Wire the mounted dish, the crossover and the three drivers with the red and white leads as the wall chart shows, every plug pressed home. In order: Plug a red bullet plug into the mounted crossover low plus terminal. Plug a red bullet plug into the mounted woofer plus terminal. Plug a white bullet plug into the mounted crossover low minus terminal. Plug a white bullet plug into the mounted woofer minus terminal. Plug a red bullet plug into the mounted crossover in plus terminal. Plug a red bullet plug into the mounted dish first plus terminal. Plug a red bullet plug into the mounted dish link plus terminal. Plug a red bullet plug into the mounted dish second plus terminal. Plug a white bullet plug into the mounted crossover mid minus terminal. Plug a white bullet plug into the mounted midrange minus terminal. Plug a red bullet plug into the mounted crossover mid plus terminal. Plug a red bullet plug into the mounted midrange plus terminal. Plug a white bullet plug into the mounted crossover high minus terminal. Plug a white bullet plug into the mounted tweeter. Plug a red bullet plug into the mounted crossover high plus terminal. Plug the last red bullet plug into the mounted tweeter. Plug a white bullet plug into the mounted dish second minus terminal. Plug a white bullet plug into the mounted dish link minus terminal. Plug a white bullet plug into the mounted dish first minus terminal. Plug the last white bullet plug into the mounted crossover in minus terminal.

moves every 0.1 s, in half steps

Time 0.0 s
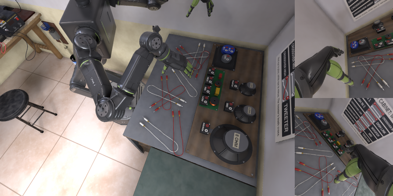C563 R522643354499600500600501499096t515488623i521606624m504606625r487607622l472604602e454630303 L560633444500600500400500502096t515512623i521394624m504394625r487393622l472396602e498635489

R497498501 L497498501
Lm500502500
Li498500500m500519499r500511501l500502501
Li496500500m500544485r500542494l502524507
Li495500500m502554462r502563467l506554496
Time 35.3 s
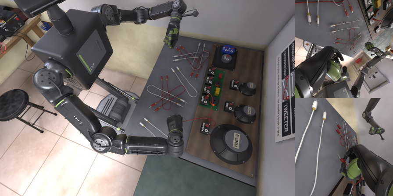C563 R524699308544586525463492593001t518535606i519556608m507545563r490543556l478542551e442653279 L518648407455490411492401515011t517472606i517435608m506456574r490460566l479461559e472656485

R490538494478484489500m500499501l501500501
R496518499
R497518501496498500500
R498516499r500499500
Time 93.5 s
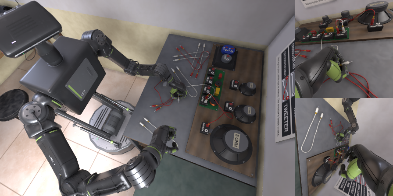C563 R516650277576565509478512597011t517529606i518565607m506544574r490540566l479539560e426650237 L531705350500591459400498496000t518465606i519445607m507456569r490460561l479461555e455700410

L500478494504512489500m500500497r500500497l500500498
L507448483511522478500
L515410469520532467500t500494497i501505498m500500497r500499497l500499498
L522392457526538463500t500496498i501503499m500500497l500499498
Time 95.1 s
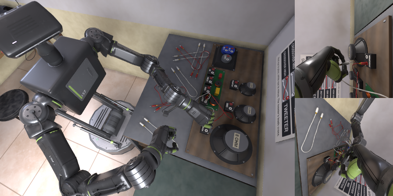C563 R516650277576565509478512597011t517529606i518565607m506544574r490540566l479539560e426650236 L560670303576563516465519592000t518465607i520445608m507455563r490457556l478458551e489666387

L518538462542530465500
L513534473537526467500
L506522485525518476500
L500512494514512486500t501493496i500507496
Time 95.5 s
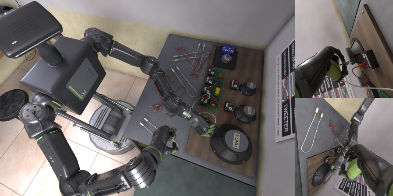C563 R516650277576565509478512597011t517529606i518565607m506544574r490540566l479539560e426650236 L564675298589542515483501598000t518465607i520445608m507455563r490457556l478458551e489664384

L500506500t501495497i499504497
L499502502501502498500t500496498i499503498
Lt500496498m500500501
Lr500500501
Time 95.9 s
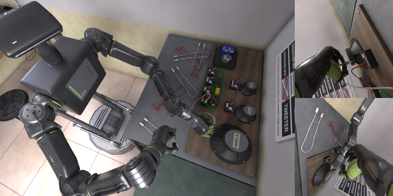C563 R516650277576565509478512597011t517529606i518565607m506544574r490540566l479539560e426650236 L564676298590540514484500599000t518465606i519444608m507455563r490457556l478458551e489664385

Ll500500501
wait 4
L500498504
hold
hold
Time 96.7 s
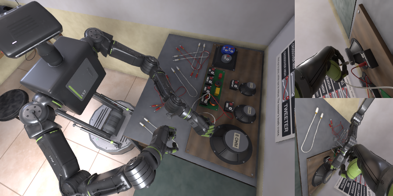C563 R516650277576565509478512597011t517529606i518565607m506544574r490540566l479539560e426650236 L564676298590541514484500599000t518465606i519444608m507455564r490457557l478458552e489664385

hold
L497508501495500502500
L496520500490500504500
L495530502
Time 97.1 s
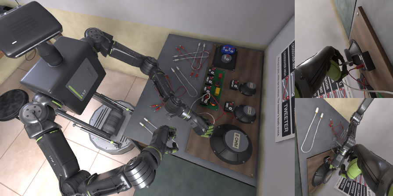C563 R516650277576565509478512597011t517529606i518565607m506544574r490540566l479539560e426650236 L564679298589543513484504599000t518465606i519444608m507455564r490457557l478458552e488666385

L495532502
L496528500
L497518501
L499512502
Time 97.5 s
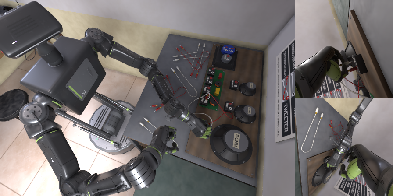C563 R516650277576565509478512597011t517529606i518565607m506544574r490540566l479539560e426650236 L563685298589543513484504599000t518465606i519444608m507455564r490457557l478458552e487669385

L499510502
L497508501
L497508501
hold
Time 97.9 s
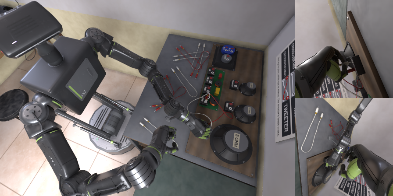C563 R516650277576565509478512597011t517529606i518565607m506544574r490540566l479539560e426650236 L563687297590543512484504599000t517465606i519444608m507455564r490457557l478458552e486670385

Lt501495498i501505498l501500500
Lt501494497i501506497r500500499l501500499
L500502504m500500499
Lt502493496i502507496
Lt502492496i502508496
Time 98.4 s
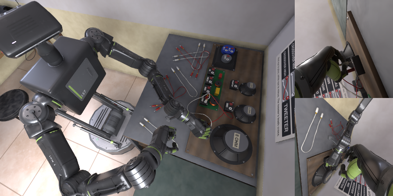C563 R516650277576565509478512597011t517529606i518565607m506544574r490540566l479539560e426650236 L563687297590543512484504599000t517465606i519444608m507455563r490457556l478458551e486670385

hold
L499494502
L499486502
L497486503i500507496
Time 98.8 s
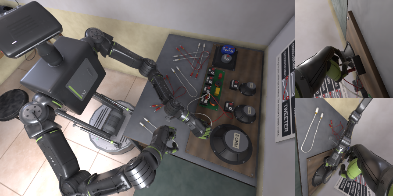C563 R516650277576565509478512597011t517529606i518565607m506544574r490540566l479539560e426650236 L563686297589543513484504599000t518465606i520445608m507455563r490457556l478458551e486670385

L493490506t500495498i499505498m500499500
Lt501496498i500504498
Lm500500501
L499498504l500500501
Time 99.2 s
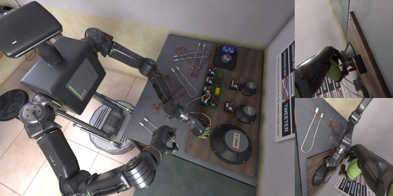C563 R516650277576565509478512597011t517529606i518565607m506544574r490540566l479539560e426650236 L562685298589543513484504599000t519465606i519444608m507455563r490457556l478458551e486670385

Lr500500501
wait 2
L499498504
L500502504
L500506504
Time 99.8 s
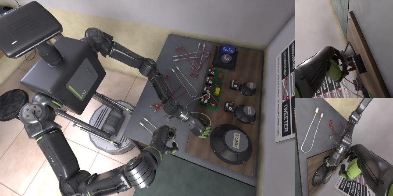C563 R516650277576565509478512597011t517529606i518565607m506544574r490540566l479539560e426650236 L562685298589543513484504599000t519465606i519444608m507455564r490457557l478458552e486670386

L499510504
L497510501
hold
Lt500496498
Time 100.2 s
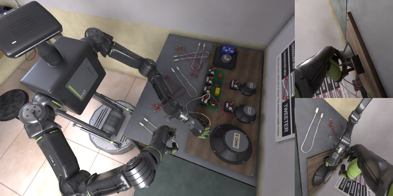C563 R516650277576565509478512597011t517529606i518565607m506544574r490540566l479539560e426650236 L562687298590543512484505599000t518465606i519445608m507455564r490457557l478458552e486671386

Lt501495498i501506497r500500499l500500499
Lt501494497i501506496
Lt501493497i501507496m500500499
Lt501492496i501508495
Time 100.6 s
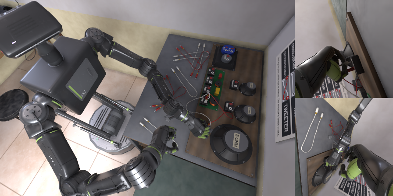C563 R516650277576565509478512597011t517529606i518565607m506544574r490540566l479539560e426650236 L562687298589543512484504599000t518465606i519445608m507455563r490457557l478458551e486671386

Lr500499499
L499492502e506490502
L501484503
L506484500t501493497i501507496
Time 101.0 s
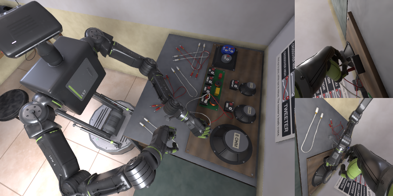C563 R516650277576565509478512597011t517529606i518565607m506544574r490540566l479539560e426650236 L563686298589543513484504599000t518465606i519445608m507455563r490457556l478458551e487669386

L511492500t501496499i501505498
L507496499t501497499i501504498
Lm500500501r500501501
L499498502l501500501
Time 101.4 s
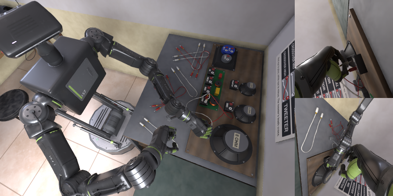C563 R516650277576565509478512597011t517529606i518565607m506544574r490540566l479539560e426650236 L564685297589543513484504599000t519465606i519445608m507455563r490457556l478458551e487668385

hold
hold
L499498504
L499500504
L499504504
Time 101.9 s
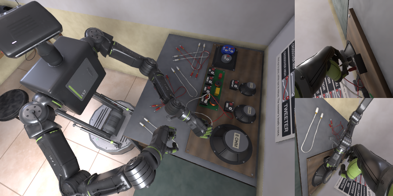C563 R516650277576565509478512597011t517529606i518565607m506544574r490540566l479539560e426650236 L564685298589543513484504599000t519465606i519445608m507455564r490458557l478458552e487668385

L499508502
L499508502
L497508501
hold
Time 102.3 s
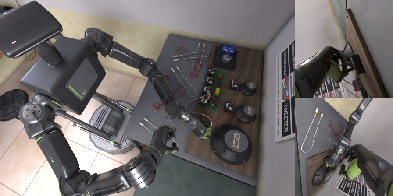C563 R516650277576565509478512597011t517529606i518565607m506544574r490540566l479539560e426650236 L564687298590543513484504599000t518465606i519445608m507455564r490458557l478458552e487669385

L499504502499500502500t501495498i501505497
hold
Lt501494497i501506496r500499499l500500499
Lt501493497i501507496m500500499
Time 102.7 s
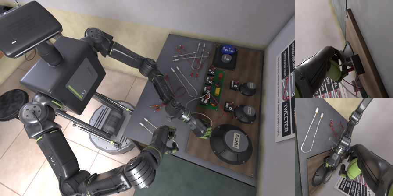C563 R516650277576565509478512597011t517529606i518565607m506544574r490540566l479539560e426650236 L564687298589543512484505599000t518465606i519445608m507455564r490457557l478458551e487669385

Lt501492497i501508495
Lt502491496
L499494502
L497486503i502508495
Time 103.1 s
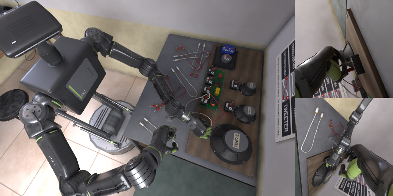C563 R516650277576565509478512597011t517529606i518565607m506544574r490540566l479539560e426650236 L564687298589544513484504599000t518465606i519445608m507455563r490457556l478458551e487669385

L489484506t501493497i501507496
L479490509t500496498i501505497
L484496508t501497499i501504498
Lm500500501l500500501
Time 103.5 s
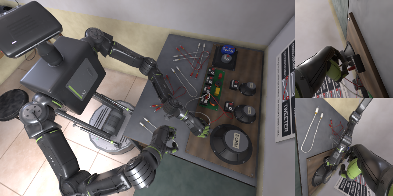C563 R516650277576565509478512597011t517529606i518565607m506544574r490540566l479539560e426650236 L561685299589543512484504599000t519465606i519445608m507455563r490457556l478458551e487670387

Lr500501501
Ll501500501
hold
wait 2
L499500502
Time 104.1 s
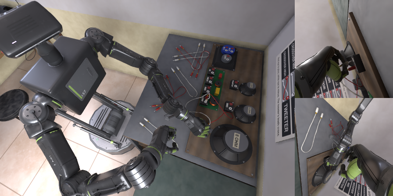C563 R516650277576565509478512597011t517529606i518565607m506544574r490540566l479539560e426650236 L562685299589543512484504599000t519465607i519445608m507455564r490458557l479459552e487670387

L499504502
L499508504
L497508503
L499508502
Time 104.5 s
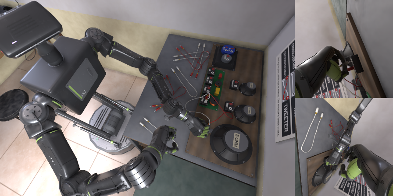C563 R516650277576565509478512597011t517529606i518565607m506544574r490540566l479539560e426650236 L562687299589543512484504599000t519465607i519445608m507455564r490458557l479459552e486670387

L499506502
Lt500495498i500504497
Li501505496r499499499
Lt501493497i501506496l500500499
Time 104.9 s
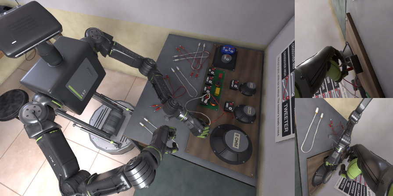C563 R516650277576565509478512597011t517529606i518565607m506544574r490540566l479539560e426650236 L562687299589543512484505599000t518465606i519445608m507455564r490457557l479459552e486671387

Li501507496m500500499
Lt501492496i501508495r500500499
Li502508495
L499492502
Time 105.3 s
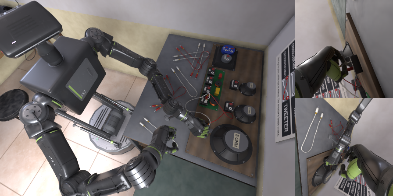C563 R516650277576565509478512597011t517529606i518565607m506544574r490540566l479539560e426650236 L562687299589543512484504599000t518465606i519445608m507455563r490457556l478459551e486671387

L499484502
L505484498t501493497i501507496
L509490495t501496498i500505497
L506496496t501497499i500504498
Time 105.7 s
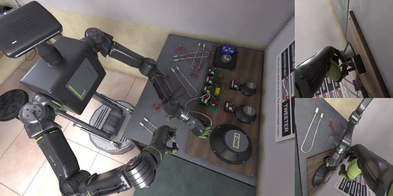C563 R516650277576565509478512597011t517529606i518565607m506544574r490540566l479539560e426650236 L563685298589544513484504599000t518465606i519445608m507455563r490457556l478459551e487669386

Lm500500501r500500501l500500501
hold
hold
L499498502
L500500500
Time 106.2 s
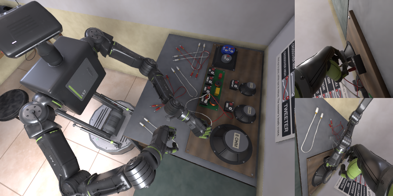C563 R516650277576565509478512597011t517529606i518565607m506544574r490540566l479539560e426650236 L563686298589543513484504599000t519466607i519445608m507455564r490457557l478458552e487669385

L500504500
L499506502
L499510504
L499508502
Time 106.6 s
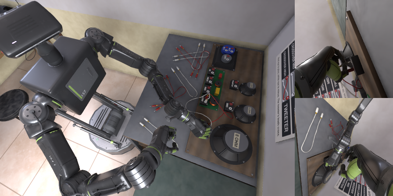C563 R516650277576565509478512597011t517529606i518565607m506544574r490540566l479539560e426650236 L563688298589543513484504599001t519466607i519445608m507455564r490457557l478458552e486670385

L499504502
hold
Lt500495498i500504497m500500501l501500500
Li501505497m499500500
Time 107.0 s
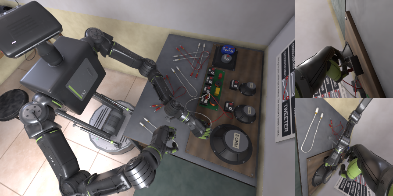C563 R516650277576565509478512597011t517529606i518565607m506544574r490540566l479539560e426650236 L563688298589543512484504599001t518466607i519445608m507455564r490457557l478458552e486670385

Li501504497m500500499r500500499
Lm500500499
L497500501t501495498i500505497m500500501r500501500
L498504499t502492497i501507496m500500501
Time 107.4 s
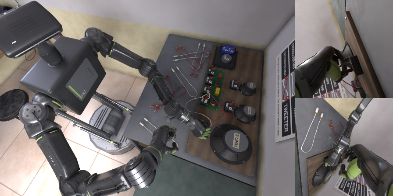C563 R516650277576565509478512597011t517529606i518565607m506544574r490540566l479539560e426650236 L563688297589543513484504599001t518465607i519445608m506455564r490458557l478458552e486670385

L499510497t502491496i501509495r500500499
L496512499t502489494i502510494m500500499r500499499
L494516500t503487493i502512493l500500499
L496518500t503485492i502513491
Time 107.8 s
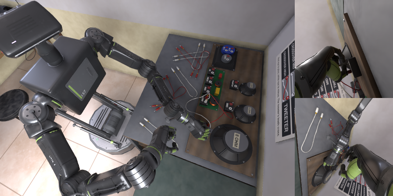C563 R516650277576565509478512597011t517529606i518565607m506544574r490540566l479539560e426650236 L563690297589543512484505599000t517465607i521445608m506455563r490457556l478458551e485671384

L499518502t504484491i501515489
L502520501t505482489i502516488
L502520501t505481489i503516489
L500520500
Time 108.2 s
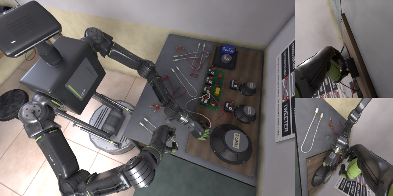C563 R516649277576565509478512597011t517529606i518565607m506544574r490540566l479539560e426650237 L563692297590543512484505599000t516466607i519445607m506455563r490457556l478459551e485671383

L496520500
L497520503
L498518506
L500518504
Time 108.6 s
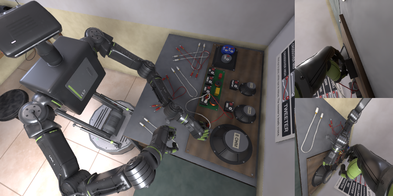C563 R516650277576565509478512597011t517529606i518565607m506544574r490540566l479539560e426650237 L563693297590543512484505599000t515465607i519445608m506455563r490457556l478459551e484672384

L501518503
hold
hold
L501508503t506486492i503512492
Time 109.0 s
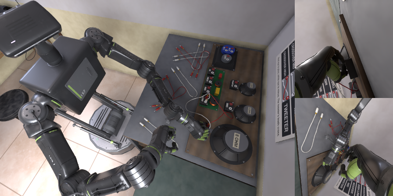C563 R516649277576565509478512597011t517529606i518565607m506544574r490540566l479539560e426650237 L563693297590543512484505599000t515465607i519445608m506455563r490457556l478459551e484672383

L501500503t502495498i501504498
L501498503t500501500i500499500
L501490503t500504501i500497500
L503458503i500496500
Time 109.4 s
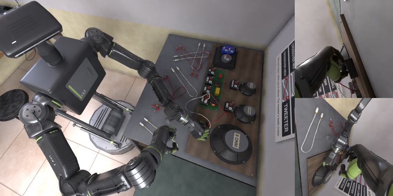C563 R516650277576565509478512597011t517529606i518565607m506544574r490540566l479539560e426650237 L563692297589544513484504599004t515468607i519443608m506455563r490457556l478459551e485672384

L504428501t502500500i500505500m500501511r500503510l501502509
L501444503t502499499i500505500
Lt502499499i500505500
L499500502t501497499i500501499
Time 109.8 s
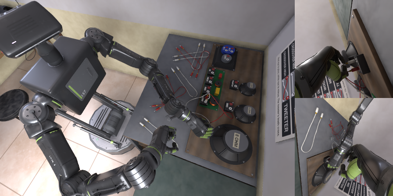C563 R516650277576565509478512597011t517529606i518565607m506544574r490540566l479539560e426650236 L564683297589543512484504599001t517468606i519447608m507457574r490460566l479461560e487668384

L497502501t501493497i501504497m500500498r500499498l500500498
L497504501t500495500i500502500m500500501r500499500l500501500
L499506502t500496501i500503500r500500501
L499514502t500499500i500501500m500500501r500500501l500500501
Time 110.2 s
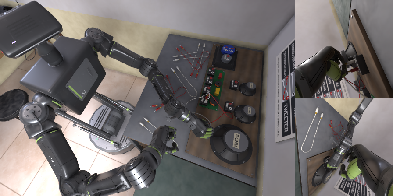C563 R516650277576565509478512597011t517529606i518565607m506544574r490540566l479539560e426650236 L564684297589543512484505599000t517463607i519449608m507457574r490460566l479461559e487668384

L499520504t501495497i501505497m500500498r500500498l500499498
L499524504t502492496i501507496m500500497r500500497l501500497
L499524504m500500497r500500497l501500497
L499528502t502491496i502508496m500500497r500500497l501499497
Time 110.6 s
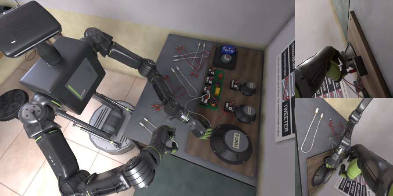C563 R515649277576565509478512597011t517529606i518565607m506544574r490540566l479539560e426650236 L563685296590542512485505599000t516464606i519448608m507457571r490460563l479461556e486669384

L501530503i502509495m500500497r500500497l501500498
L505530504t503490495m500500497r500500497l500500498
L506530507m500500497r500500497l500500498
L504530510
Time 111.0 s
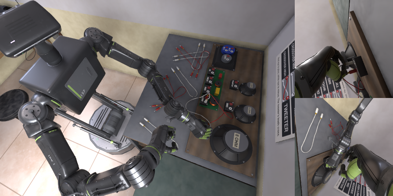C563 R515649277576565509478512597011t517529606i518565607m506544574r490540566l479539560e426650237 L563685296590542511485506599000t516464606i519448608m507456567r490460559l479460554e486669383

L501530513m500500497r500499498l500499498
hold
L501528507
Lm500499498r499499498l500499499
L503522503
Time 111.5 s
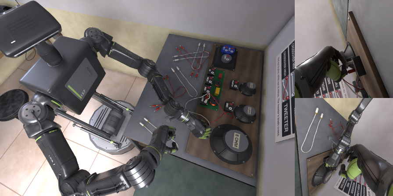C563 R515649277576565509478512597011t517529606i518565607m506544574r490540566l479539560e426650237 L563686297590543512485505599000t516463606i519448608m507456564r490458557l478459552e486670384

hold
hold
L502500501500500500500
hold
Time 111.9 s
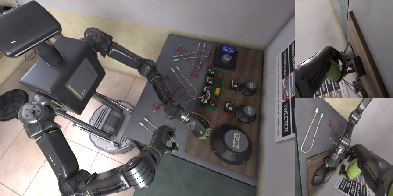C563 R516650277576565509478512597011t517529606i518565607m506544574r490540566l479539560e426650237 L563686296589543512485505599000t517464606i519449608m507455563r490458556l478459551e486670384

hold
hold
hold
L499498502
hold
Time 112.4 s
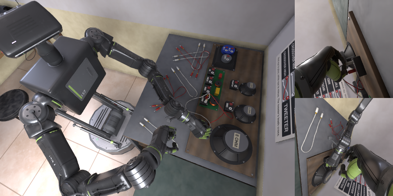C563 R516650277576565509478512597011t517529606i518565607m506544574r490540566l479539560e426650236 L563686296590543512485505599000t517464606i519449608m507455563r490458556l478459551e486670384

hold
hold
L499498502
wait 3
R481498525495490496500 Li502509494r500499500
R465500550489476491500 Lt502492496i501505496m500500501r500499501l500500501
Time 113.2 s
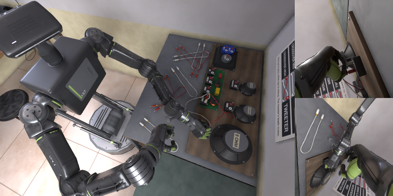C563 R513650281576563512474515595011t517529606i518565607m506544574r490540566l479539560e425650236 L563686296590543512485505599000t517464606i519449608m507455563r490458556l478459551e486670384

R443500578479462487500 Lt501500498i500496498m500501505r501502503l501501503
R430500599476454484500 Lt501506500i499488500m499501509r500501505l501502507
R422502609475448481500 Lt501508501i498486500m499501506r500501508l500501504
R421502610473446481500 Lt500508502
